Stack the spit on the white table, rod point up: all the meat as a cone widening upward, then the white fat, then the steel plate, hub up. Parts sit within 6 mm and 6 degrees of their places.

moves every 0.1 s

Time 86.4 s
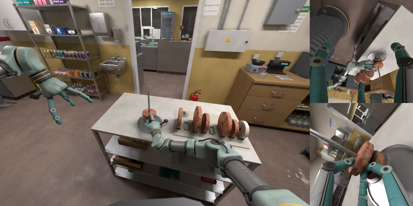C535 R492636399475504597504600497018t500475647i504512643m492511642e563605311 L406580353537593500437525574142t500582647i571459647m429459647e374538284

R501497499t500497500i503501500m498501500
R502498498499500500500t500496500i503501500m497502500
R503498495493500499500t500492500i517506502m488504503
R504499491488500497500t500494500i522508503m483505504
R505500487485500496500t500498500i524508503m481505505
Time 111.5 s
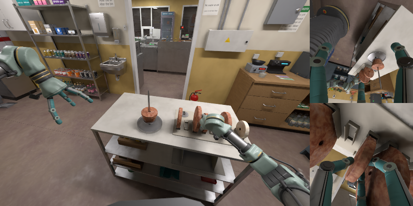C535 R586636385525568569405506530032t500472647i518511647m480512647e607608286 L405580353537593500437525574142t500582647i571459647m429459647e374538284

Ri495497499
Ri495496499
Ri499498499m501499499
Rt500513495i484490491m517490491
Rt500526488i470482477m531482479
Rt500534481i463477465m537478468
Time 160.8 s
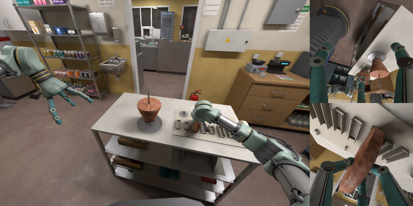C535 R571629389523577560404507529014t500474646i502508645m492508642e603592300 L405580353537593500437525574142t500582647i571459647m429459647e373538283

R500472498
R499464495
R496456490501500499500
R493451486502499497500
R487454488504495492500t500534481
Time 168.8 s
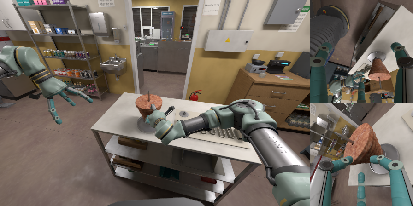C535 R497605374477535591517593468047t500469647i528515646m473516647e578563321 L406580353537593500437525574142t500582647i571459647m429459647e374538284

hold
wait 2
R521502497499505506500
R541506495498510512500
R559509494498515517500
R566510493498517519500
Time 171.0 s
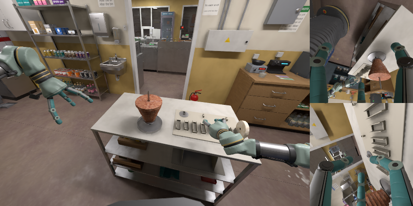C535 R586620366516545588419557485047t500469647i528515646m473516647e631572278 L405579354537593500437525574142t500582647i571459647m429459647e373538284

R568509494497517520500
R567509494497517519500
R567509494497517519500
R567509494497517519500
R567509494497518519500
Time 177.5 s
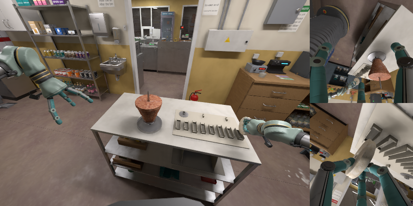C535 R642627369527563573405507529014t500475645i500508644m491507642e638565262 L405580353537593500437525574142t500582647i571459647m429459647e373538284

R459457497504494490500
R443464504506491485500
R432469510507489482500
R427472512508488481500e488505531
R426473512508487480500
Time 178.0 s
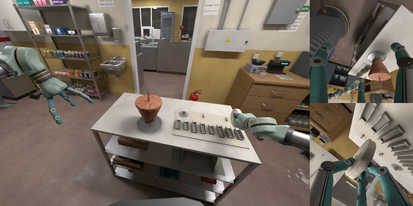C535 R620614372529553580405525518014t500475645i500508644m491508642e638565264 L405580354537593500437525574142t500582647i571459647m429459647e373538284

R426472512508487480500
R426472512508487480500
R426473512507487480500
R426473512507487480500
R426473512508487480500e469506547
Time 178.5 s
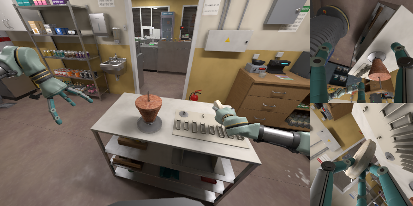C535 R592604378526538589413548505014t500475645i500508644m491508642e631568279 L405580354537593500437525574142t500582647i571459647m429459647e373538284

R426473512508487480500
R427473512508488480500
R427472512508488480500
R427473512508488480500
R427473512508487480500e457497542
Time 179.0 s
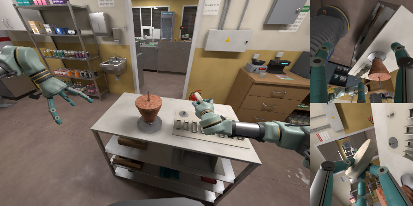C535 R564594383519523596428569498014t500475645i500508644m491508642e618569296 L405580353537593500437525574142t500582647i571459647m429459647e373538284

R428473512508487480500
R428473512508487480500
R428472512508487480500
R428473512507487480500e451484533
R429473512508487480500e451481530
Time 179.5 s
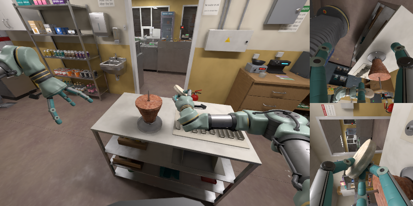C535 R536584389506510599450586494014t500475645i500508644m491508642e601566310 L405579353537593500437525574142t500582647i571459647m429459647e374538284

R430476512507487480500e451479527
R432481511508487480500e453481523
R435486511508487480500e454481520
R438493510508487480500
R442499510508487479500
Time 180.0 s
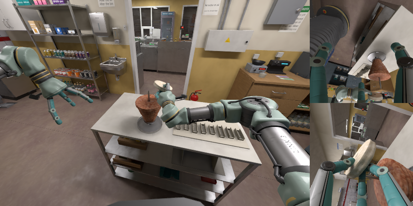C535 R510578394491501600475597497014t500475645i500508644m490508642e583559319 L406580353537593500437525574142t500582647i571459647m429459647e374538283

R444504510508487479500
R446507510508487479500
R455507507506488483500
R471504504504492488500
hold
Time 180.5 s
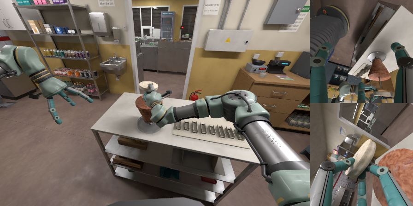C535 R492581398476497597499600502014t500475645i500508644m490508642e570556323 L406579353537593500437525574142t500582647i571459647m429459647e374538283

hold
hold
hold
hold
hold
hold
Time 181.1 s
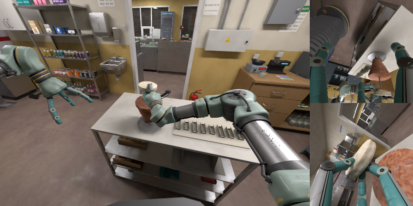C535 R491581398475497597500600503014t500475645i500508644m490508642e569555323 L406579353537593500437525574142t500582647i571459647m429459647e374538283

R502498498
hold
R503498498
hold
hold
hold
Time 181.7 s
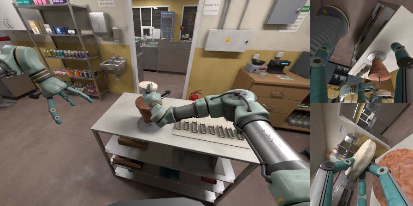C535 R491581398475497597500600503014t500475645i500508644m490508642e569555323 L406579353537593500437525574142t500582647i571459647m429459647e374538283

R503504498502500495500e494497501
R504511498503501491500e494501501
R504518498503501490500e494505501
R503522498e494512500
R502525498501500496500
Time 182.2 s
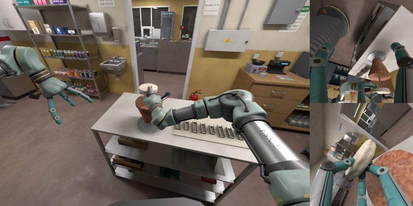C535 R492586398475498597509600505014t500475645i500508644m490508642e568556323 L406579353537593500437525574142t500582647i571459647m429459647e374538283

R502525498500500498500
R501522499496500498500
R501518500492500498500
R501510501492500498500
hold
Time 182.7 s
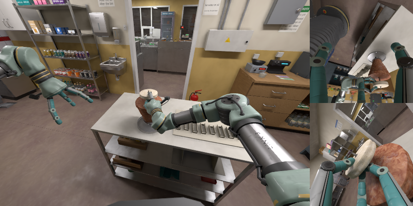C535 R492595398475504597512599499014t500475645i500508644m490508642e567559323 L406580353537593500437525574142t500582647i571459647m429459647e374538283

hold
hold
hold
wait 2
R502498499
hold
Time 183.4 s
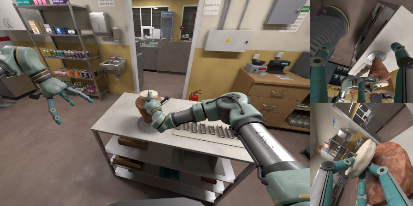C535 R492595398475506597512599497014t500475645i500508644m490508642e567558323 L406580353537593500437525574142t500582647i571459647m429459647e374538283

hold
R502499499t500518493i483486485m515490490
Rt500501500i499500500m501500500
R501500498t500499500i501501500m499501500
R501500498t500498500i502501500m498501500
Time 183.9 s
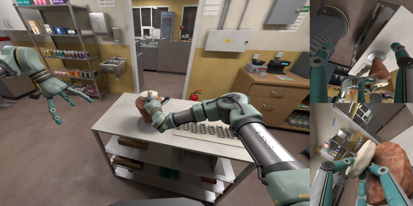C535 R492596399475506597512599497019t500473646i501511645m489510643e567559324 L406580353537593500437525574142t500582647i571459647m429459647e374538284

Rt500497499i503500499m498501500
R501500498499500500500t500491500i512503500m492503501
R502500496493500498500t500491500i524509500m488505503
R503502494486500496500t500495501i529508501m485505504
R504502492480500495500t500501501i527506500m488504503
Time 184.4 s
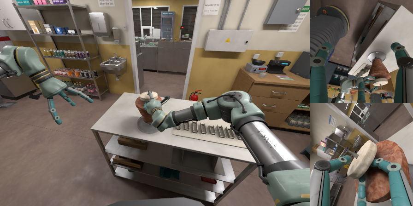C535 R493597398476514596515598489047t500465646i524519645m476515646e567557323 L406580353537593500437525574142t500582647i571459647m429459647e374538283

R504503489477500494500t500505500i519503499m491502502
R504502486478500494500t500504500i512499499m494501501e498461497
R505501483481500495500i506497500e496466497
R505501479i501496501m498501501
R507500476493500498500i493497502m500501500
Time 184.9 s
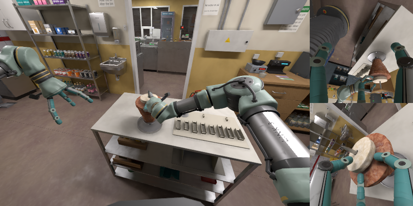C535 R494598392477539589520592466057t500469646i539518645m469516647e568543322 L406580353537593500437525574142t500582647i571459647m429459647e374538284

R509497470i489498501m501501500
R510494467i489498501m502501500
R508493473m503500500
R506495483
Rm503499499
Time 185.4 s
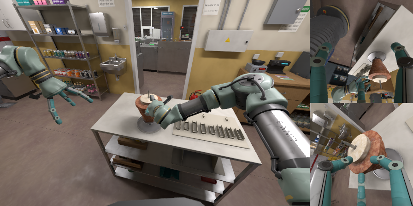C535 R496597383477540589521591464047t500469646i528515646m472516647e571541321 L406579353537593500437525574142t500582647i571459647m429459647e374538284

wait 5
R501499498
hold
R501499498
hold
hold
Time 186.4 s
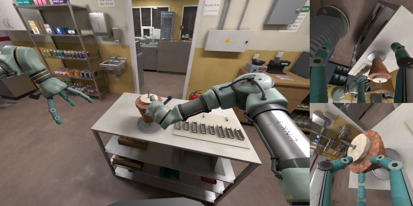C535 R496597383477540589521591464046t500469646i527515646m473516646e572541321 L406580353537593500437525574142t500582647i571459647m429459647e374538284

R518503494494505502500
R535507491489510505500
R548511495484514507500
R552515503482516507500
R549518516481517507500
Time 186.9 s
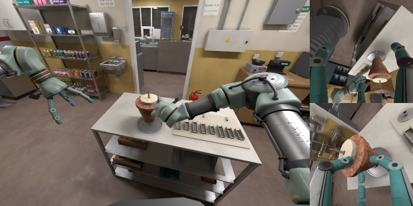C535 R508601381485551585511586450046t500469646i527515646m473516646e579540319 L406580353537593500437525574142t500582647i571459647m429459647e374538284

R545521528481517507500
R542523535481517507500
R541524539481517507500
R541524539481517507500
R539522537482516507500
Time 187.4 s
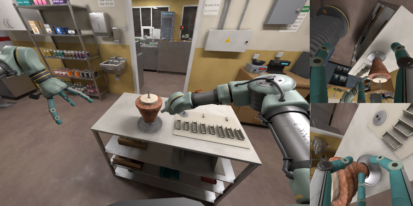C535 R525611393497570571490571430046t500469646i527515646m473516646e582541318 L406580353537593500437525574142t500582647i571459647m429459647e374538284

R529515527487511506500
hold
hold
hold
hold
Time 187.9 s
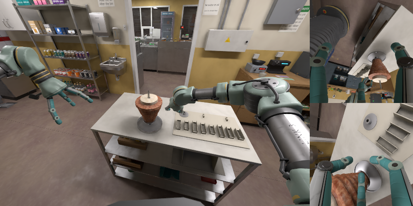C535 R532615400500578563480561424046t500469646i527515646m473516646e581543319 L405580353537593500437525574142t500582647i571459647m429459647e374538283

hold
hold
R501499498
R501499497 B502500500
R501499495 B503499500
R501499494 B505499500
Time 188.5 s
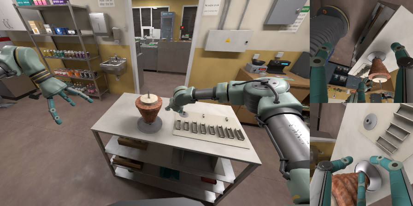C535 R532615400500578563480561424046t500469646i527515646m473516646e581543319 L406579353537593501437525574142t500582647i571459647m429459647e374538284

R501499492 B506499500
R501499490 B508499500
R500499488e499496500 B509499501
R500499486 B510498501
R500499485 B511498501
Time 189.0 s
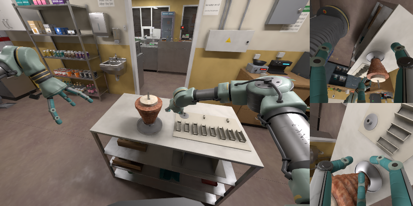C535 R531615397500578563480562424046t500469646i527515646m473516646e582541318 L406580353537593500437525574142t500582647i571459647m429459647e374538284

R501499483 B512498500
R501499482500501500500 B513498500
R501498481 B514498500
R500499480 B515498501
R500499479 B515498501
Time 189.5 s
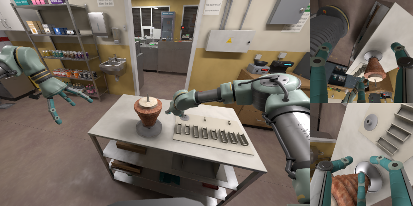C535 R531615390501578563479562424046t500469646i527515646m473516646e584540317 L405579353537593500437525574142t500582647i571459647m429459647e374538284

R499499478 B516497501
R500499477 B517497500
R500499476 B518497500
R500499476 B518497501
R499499476 B518497501
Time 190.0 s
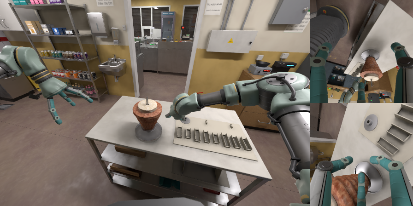C535 R531615382500578563479562424046t500469646i527515646m473516646e587538316 L406580353537593500437525574142t500582647i571459647m429459647e374538284

R499499475 B518497501
R499499475 B518497500
R500499475 B518497501
R500499475 B518497501
R500499476 B517497501
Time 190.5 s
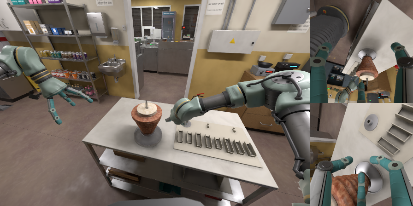C535 R530615373501578563479562424046t500469646i527515646m473516646e589537315 L406580353537593500437525574142t500582647i571459647m429459647e374538284

R499499476500501500500 B517497500
R500498477 B517498500
R500498477 B517498501
R499499478 B515498501
R499499479 B514497501
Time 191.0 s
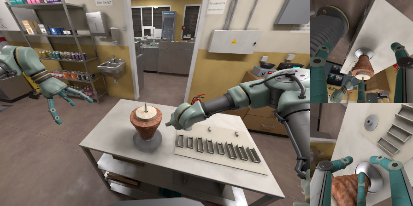C535 R529615365501578563479562424046t500469646i527515646m473516646e589535314 L406580353537593500437525574142t500582647i571459647m429459647e374538283

R500499480 B514498500
R500498481 B513498500
R500499483 B512498500
R500499485 B511498501
R500499485 B510498501
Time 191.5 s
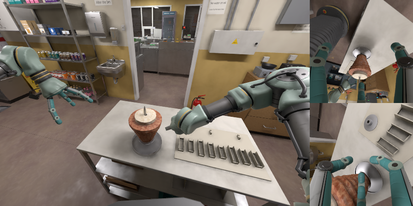C535 R529615358501578563479562424046t500469646i527515646m473516646e589534314 L405580353537593500437525574142t500582647i571459647m429459647e374538284

R500499487 B508499500
R500499489 B507499500
R500498490 B506499500
R500498492 B504499501
B502500500
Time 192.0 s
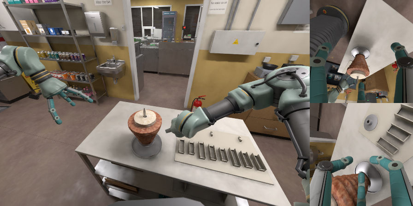C535 R528615354501578563479562424046t500469646i527515646m473516646e588534314 L406580353537593500437525574142t500582647i571459647m429459647e374538283

R501499496 B501500500
hold
hold
hold
hold
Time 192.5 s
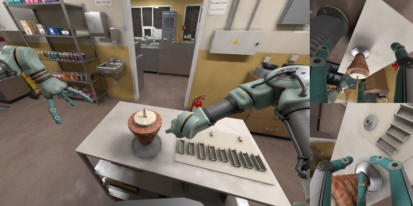C535 R528615354501578563479562424046t500469646i527515646m473516646e588534314 L406580353537593500437525574142t500582647i571459647m429459647e374538284

R513507511494505502500
R525514523489510504500
R536521534484514507500
R541523538482516508500
R542524539481516508500
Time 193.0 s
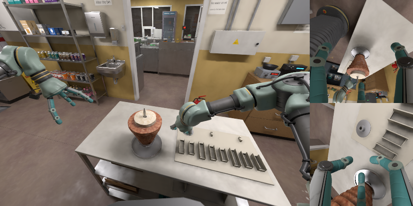C535 R538622363504587549464547419046t500469646i527515646m473516646e594537312 L406580353537593500437525574142t500582647i571459647m429459647e374538284

R542524539481516508500
R541524539482516508500
R541525538482517508500
R541525539482517508500
R540523537482516507500
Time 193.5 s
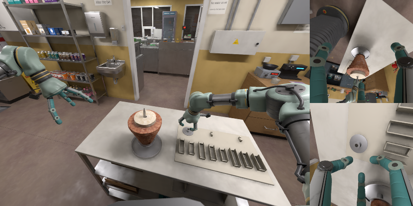C535 R554633378503597525443522421046t500469646i527515646m473516646e595545313 L405580353537593500437525574142t500582647i571459647m429459647e374538284

R530517527487511505500
hold
hold
hold
hold
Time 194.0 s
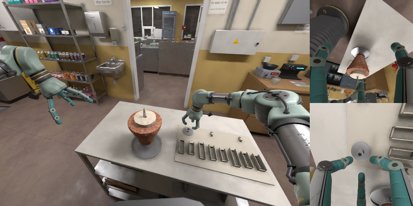C535 R560636382501599515436512424046t500469646i527515646m473516646e592552315 L405579353537593500437525574142t500582647i571459647m429459647e373538283

hold
hold
hold
R500499500
hold
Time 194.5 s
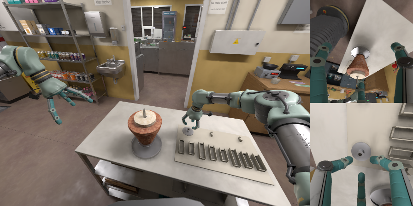C535 R560636383501599516436513424046t500469646i527515646m473516646e592552315 L405580353537593500437525574142t500582647i571459647m429459647e374538283

hold
hold
hold
R501511501
R501524504500501501500
R501538507
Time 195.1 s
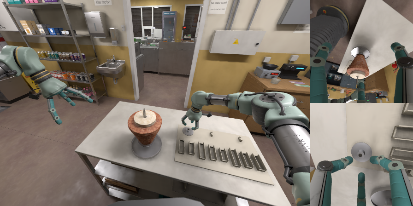C535 R560640384501599516436512424046t500469646i527515646m473516646e591554316 L405579353537593500437525574142t500582647i571459647m429459647e374538284

R502544507
R501542506
R501535504
R501522502
hold
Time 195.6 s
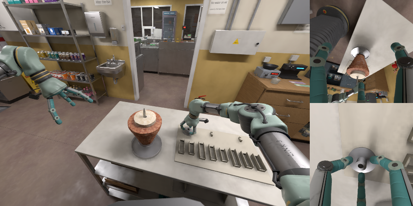C535 R560654386500599515436512424046t500469646i527515646m473516646e586566318 L405580353537593500437525574142t500582647i571459647m429459647e374538283

R501503499
R501500499
hold
hold
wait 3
Rt500504500i497499500m503498500
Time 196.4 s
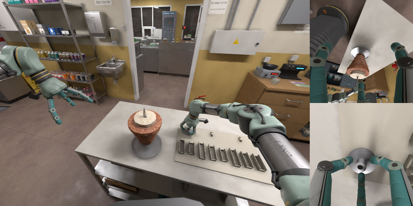C535 R560655387500599515436512424046t500469646i527515646m473516646e586567318 L405580353537593500437525574142t500582647i571459647m429459647e374538284

Ri496498500
Rt500504500m503498500
Rt500504500i497498500m503498500
Rt500504500i497498500m503498500
Rt500504500i497498500m503498500
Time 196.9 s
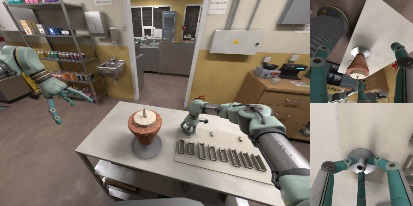C535 R560655387500599516436512424034t500476646i522512646m478513646e586567318 L405580353537593500437525574142t500582647i571459647m429459647e374538283

Rt500504500i497498500m504498500
Rt500504500i497498500m504498500
Rt500499500i497498500m504498500
Ri497498500m504498500
Rt500498500i496498500m504498500
Rm499500500
Ri500501500m501499500
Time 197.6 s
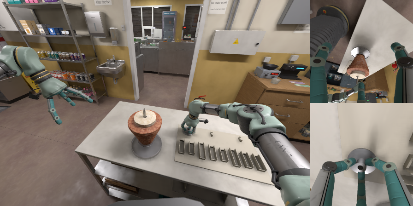C535 R560655387500599516436512424027t500476647i517509647m482510647e586567318 L406580353537593500437525574142t500582647i571459647m429459647e374538283

Rt500513495i485492492m516490491
Rt500525487i471484479m531482478
Rt500532480i463479467m539478466
R500497498
R500490499i465480469
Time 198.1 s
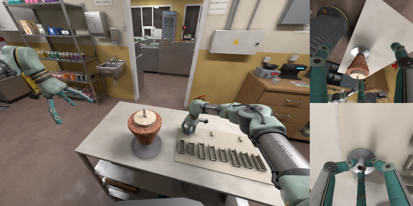C535 R560655386500599515436512424020t500480645i515508645m484509646e585567318 L405580353537593500437525574142t500582647i571459647m429459647e373538283

R500480500500499500500m537479468e497489502
R500466501500498500500t500529482e499480502
R499453500500496500500
R497441498500495499500
R491433495500494500500
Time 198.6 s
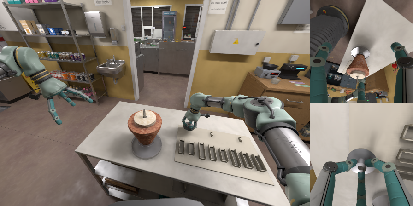C535 R559641387500599515439512422020t500481645i515508645m485509646e587559317 L405580353537593500437525574142t500582647i571459647m429459647e373538283

R480433490500493500500
R469435486500492500500e495460499
R458439482500491500500e488460500
R452442481500491500500e482461501
R450443479500491500500
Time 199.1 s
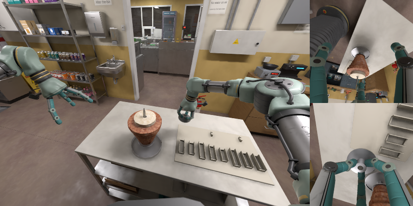C535 R546617382498599516447512416020t500481645i515508645m485509646e587542316 L405579353537593500437525574142t500582647i571459647m429459647e373538283

R449444479500492500500
R449444479500492500500
R449444479500492500500
R449444479500491500500
R449444479500491500500e464467499
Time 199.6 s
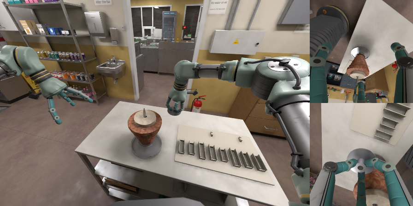C535 R526596375497599516457513411020t500481645i515508645m485509646e579529316 L405579353537593500437525574142t500582647i571459647m429459647e374538283

R449445479500491500500e462468498
R449446479500492500500e460469496
R449451479500492500500e459474496
R449459479500493500500e459480497
R449471479500494500500e459486498
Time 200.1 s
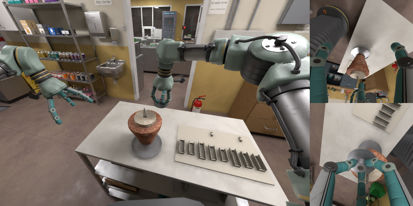C535 R506578368495599515467513406020t500481645i515508645m485509646e565516314 L406580353537593500437525574142t500582647i571459647m429459647e374538283

R449483479500495500500e459493500
R449494479500495500500e458498501
R452501480i464480469m537479467e460502501
R464502485500497501500e470503501
hold
